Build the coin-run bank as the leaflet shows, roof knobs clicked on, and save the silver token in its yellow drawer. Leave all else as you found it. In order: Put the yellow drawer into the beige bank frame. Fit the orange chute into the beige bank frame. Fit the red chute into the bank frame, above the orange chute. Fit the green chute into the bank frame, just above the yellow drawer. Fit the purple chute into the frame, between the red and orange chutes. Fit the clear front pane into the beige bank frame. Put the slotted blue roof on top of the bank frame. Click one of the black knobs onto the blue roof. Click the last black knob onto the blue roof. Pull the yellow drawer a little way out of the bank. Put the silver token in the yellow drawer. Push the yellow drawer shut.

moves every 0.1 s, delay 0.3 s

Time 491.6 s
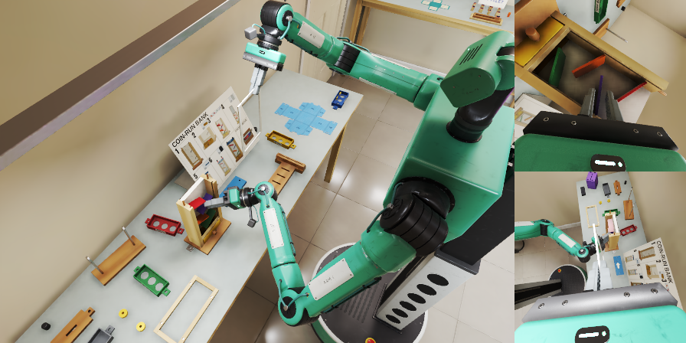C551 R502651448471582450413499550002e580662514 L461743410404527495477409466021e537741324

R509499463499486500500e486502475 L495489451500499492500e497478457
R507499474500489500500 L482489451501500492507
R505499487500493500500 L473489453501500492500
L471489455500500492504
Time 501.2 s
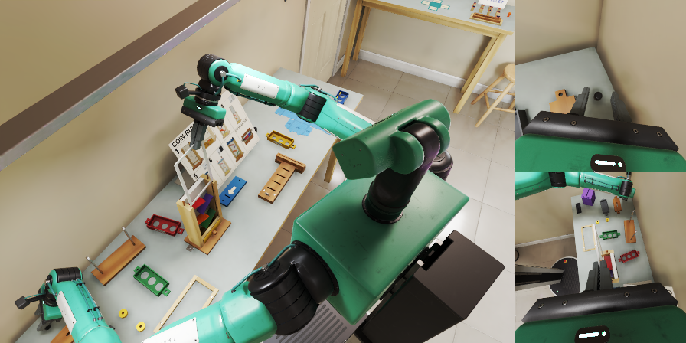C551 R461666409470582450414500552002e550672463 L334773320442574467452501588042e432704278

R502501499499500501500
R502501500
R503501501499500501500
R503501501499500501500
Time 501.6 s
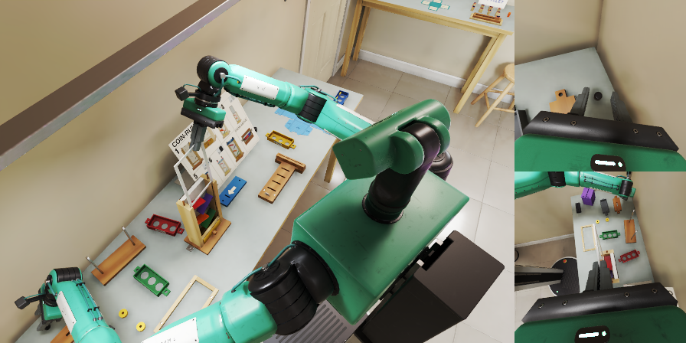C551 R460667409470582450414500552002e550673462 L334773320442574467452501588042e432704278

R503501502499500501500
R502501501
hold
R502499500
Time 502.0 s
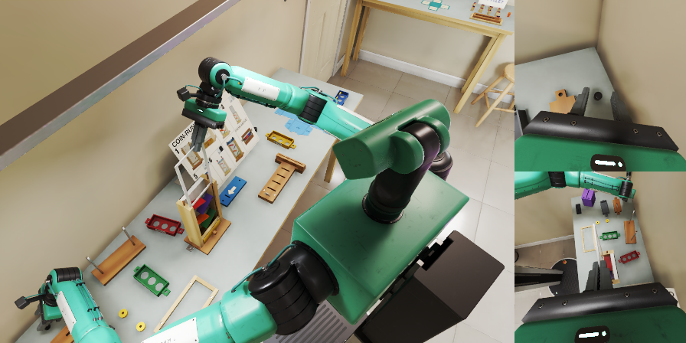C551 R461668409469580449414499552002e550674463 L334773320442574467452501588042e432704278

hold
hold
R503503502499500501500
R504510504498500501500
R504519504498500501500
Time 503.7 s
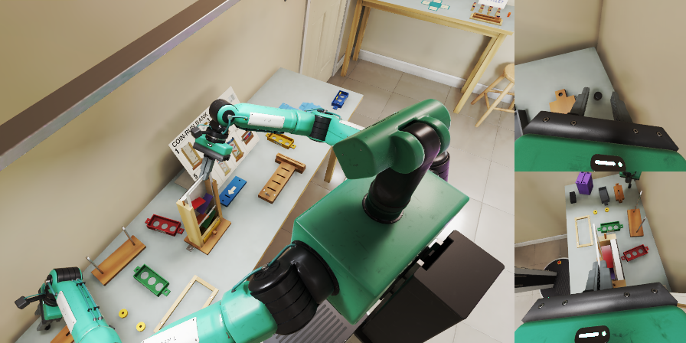C551 R462705411468578447414499552002e561697464 L334773320442574467452501588042e432704278

R501521499
R501513498
R501508498
R501504498
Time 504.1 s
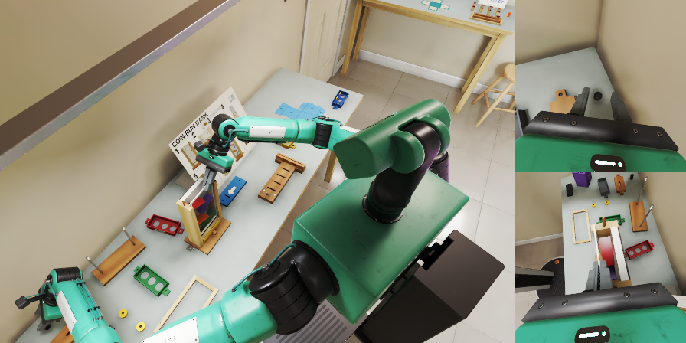C551 R462719411468578447414500552002e564704463 L334773320442574467452501588042e432704278

R501501498
hold
hold
L499508498
L496518496
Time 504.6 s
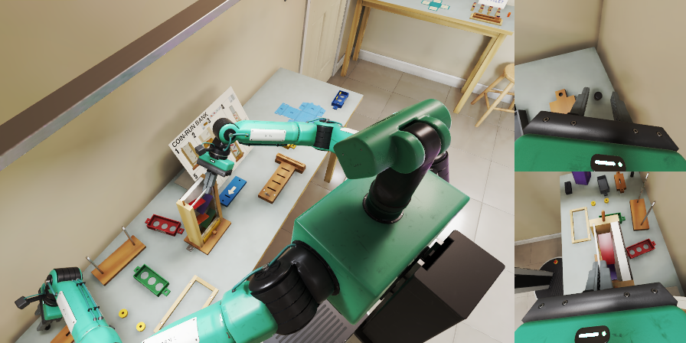C551 R462722411467578447414500552002e565707462 L334773320442574467452501588042e432704278

L496523495501499501500
L496520496
L498516497
L499512498
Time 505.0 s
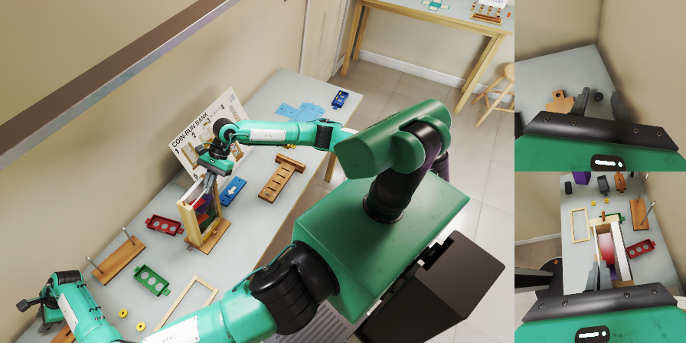C551 R462722411467578447414500552002e565707462 L332779319442574467451501587042e433706280

L500507499
hold
hold
L502498500500500500460
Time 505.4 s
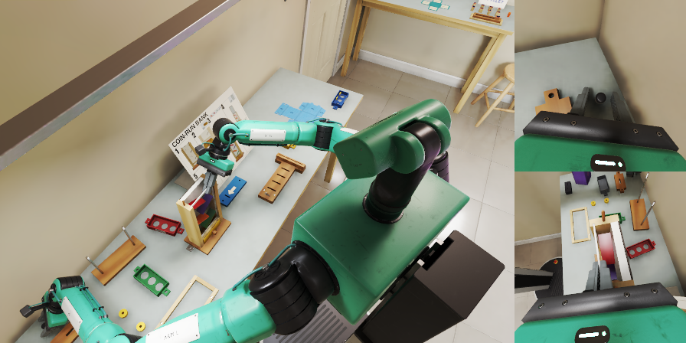C551 R462722411467578447414500552002e565707462 L331786317442574467451500587042e433710284

L502498499500500500460
L501498499500500500466
hold
hold
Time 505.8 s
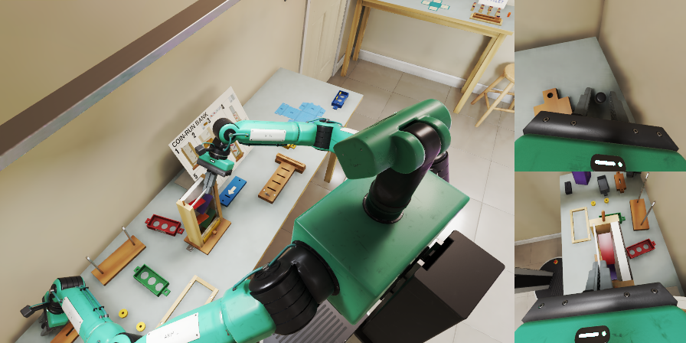C551 R462722411467578447414500552002e565707462 L331786318442574467451500587023e433710285

hold
hold
hold
hold
R501499500500500500500
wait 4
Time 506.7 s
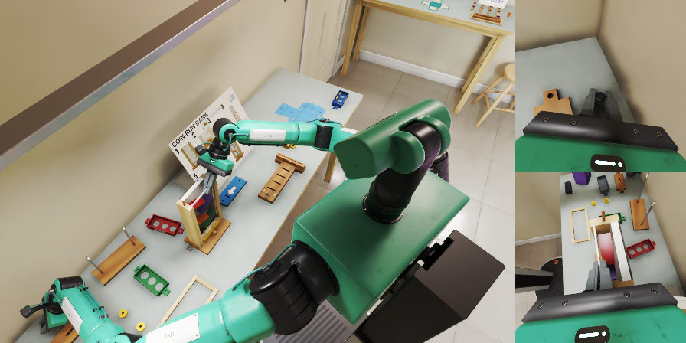C551 R462722411467578446414500552002e565707462 L331786317442574467451500587019e433710285

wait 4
R502499500500500500510 L503484499
L506469498
L512457496500501500500
L518454499501503500500
L518454514502507498500
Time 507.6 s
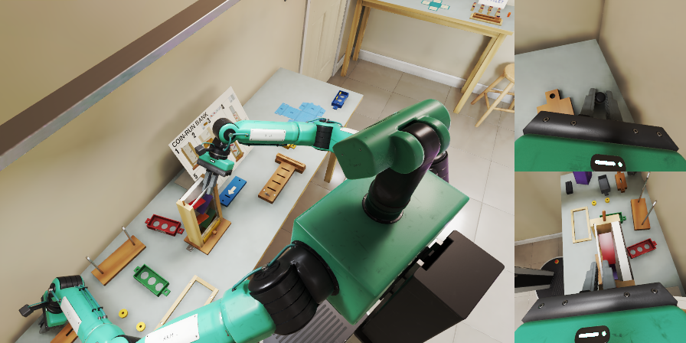C551 R462722411468578446414500552011e565707462 L331782317441574467451500587019e433709283

R500497501 L515458531503511497500
R499489500 L512461542504513497500
R500478500 L513462544505515497500
R501467501 L515462543505516497500
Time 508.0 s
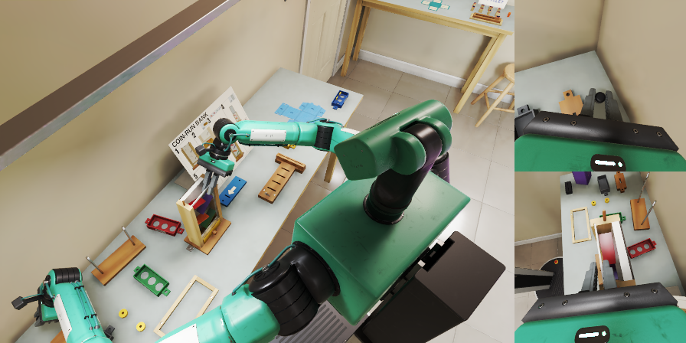C551 R462722411467578446415500552012e565707462 L338764321440576473457499590019e433700271

R504465504501500500500 L517462542504516498500
R509472515501505500500 L519461542503516498500
R513485527500511500526 L521462542503517498500
R517507535500514500500 L523462542503518499500
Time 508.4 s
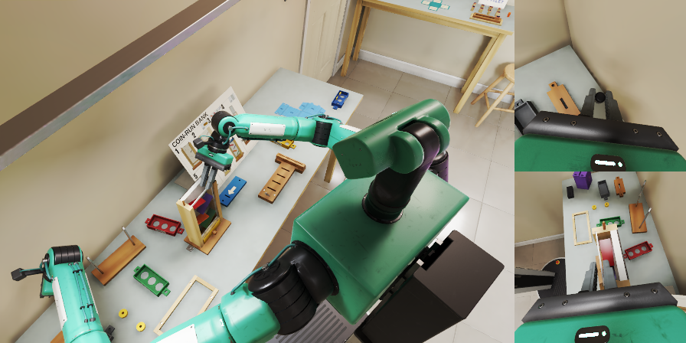C551 R462713411468578446414500552012e564703463 L343748339440579491478494597019e431694269

R517526536500515500537 L525463540503519500500
R516539534500513500500 L528463538503519500500
R515542531501511500517 L530464536502519500500
R514544530501511500500 L532465535502520501500
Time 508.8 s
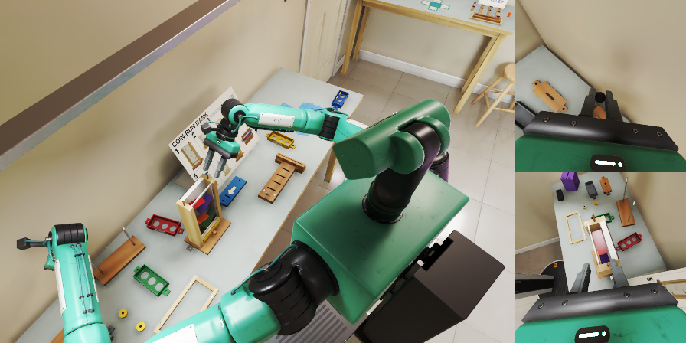C551 R467711423460579453424500564048e570700469 L352733357442581509503491600019e430691270

R513545529500511500511 L535466534502521501500
R513545528500510500500 L538467532501522502500
R513546527501510499500 L541468531501522502500
R513546527501510499500e522520493 L545470528500523503500
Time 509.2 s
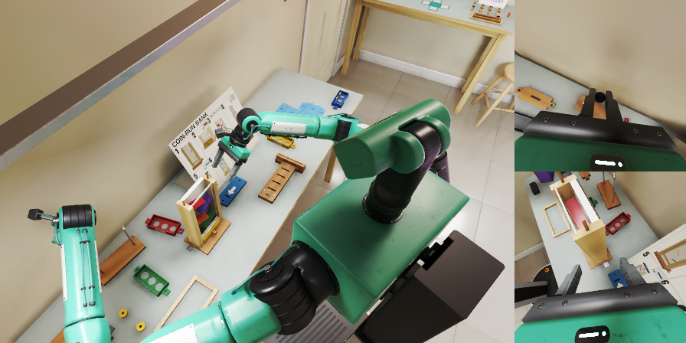C551 R473729436453579461436499577084e585709471 L364718372446580528531488594019e429689271

R512546526500511500500 L547472526500524504500
R512546526500511500500 L550475522500524504500
R512543525500512500500 L552477520500525505500
R510535521501512500500 L554482516499525506500
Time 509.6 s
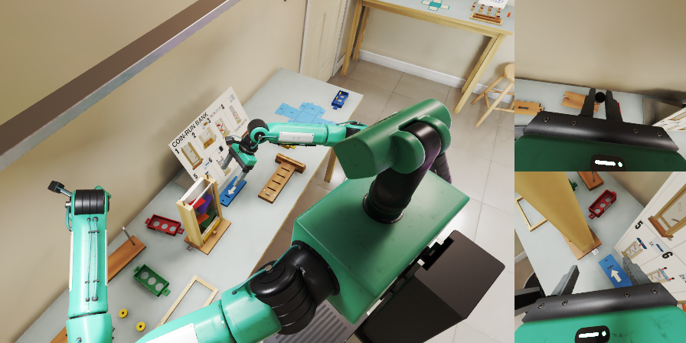C551 R478749448448580468448500585085e596717469 L382705384455578545561489579019e428687272

R508525516501510500500 L554486512499525506500
R504512508500506500500 L546490508499521505500
R502503502 L534493505499516504500
L519497502
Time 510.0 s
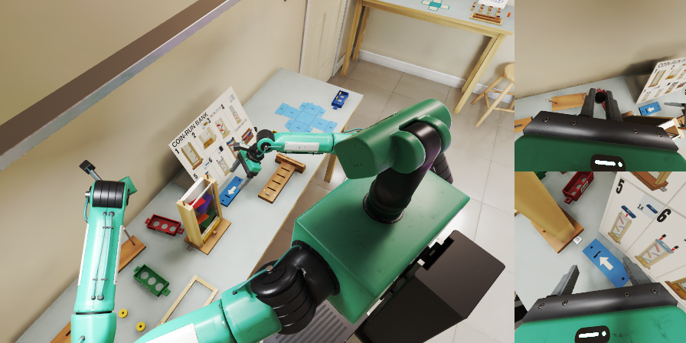C551 R482766457444580478463500593085e604723466 L403697392468575558585496552019e427685272

L507499500500503500500
hold
hold
hold
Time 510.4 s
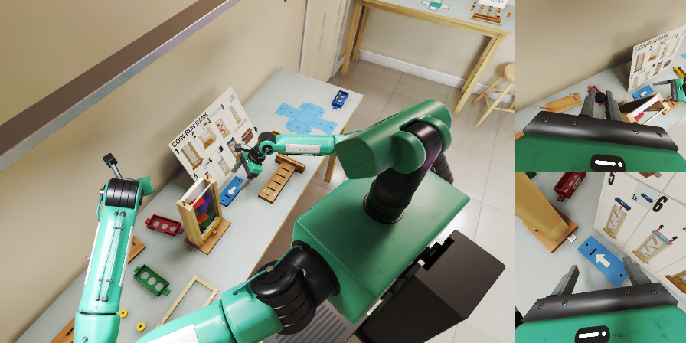C551 R483768459443580480466500594085e606725466 L415695394476574563594500535019e427684272

R501499500
R500499500
L501500500
hold
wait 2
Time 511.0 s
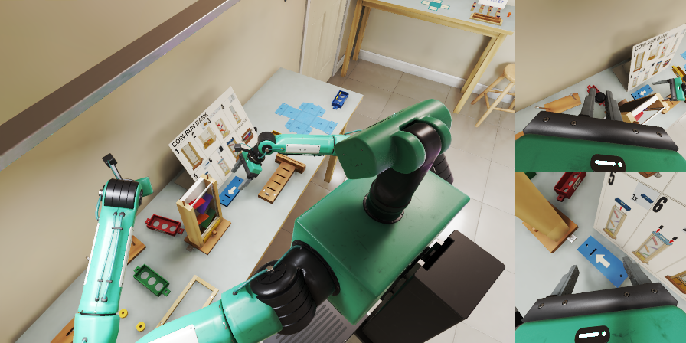C551 R482768459443580480466500594085e606725466 L415695394477574563594500535019e428684271

B500498502
B500491508
B500482517
R502499501500500500500 B500472527
B501462535
